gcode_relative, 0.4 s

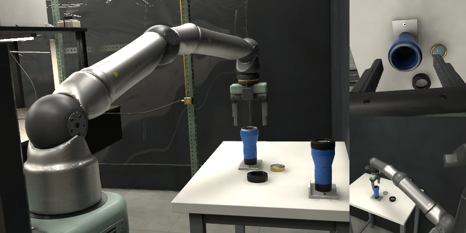R 744 -121 146, 1 0 -100, 25 -97 0, 78. Base. Camera -572 -633 410, 85 51 -16, 50 -86 -7

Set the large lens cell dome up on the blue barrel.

G91 G1 X-15.0 Y-70.5 Z-12.5 A1.1 B-2.5 C12.1 S94.0
